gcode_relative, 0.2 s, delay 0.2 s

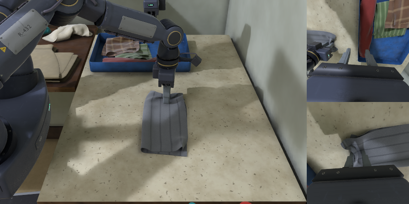R 538 125 14, 0 -1 -100, -22 -97 1, 23. L 516 316 161, 4 -9 -100, 18 98 -8, 46. Base. Camera 399 -711 611, 9 80 -59, 99 -11 0

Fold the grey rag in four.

T1 G91 G1 X0.0 Y-0.4 Z-0.1 A0.0 B0.0 C0.0 S16.0
